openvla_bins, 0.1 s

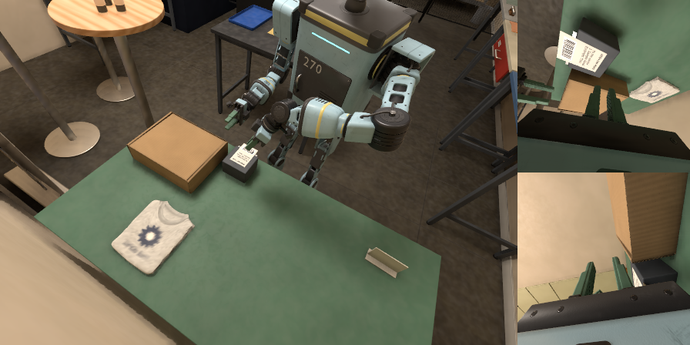R -136 -214 1068, -49 67 -55, -11 59 80, 32. L -35 -104 931, -58 47 67, -21 70 -68, 13. Base. Camera 900, 10 -58 -81

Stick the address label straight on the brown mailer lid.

128 128 128 128 128 128 73 128 128 128 128 128 128 31 118 141 128
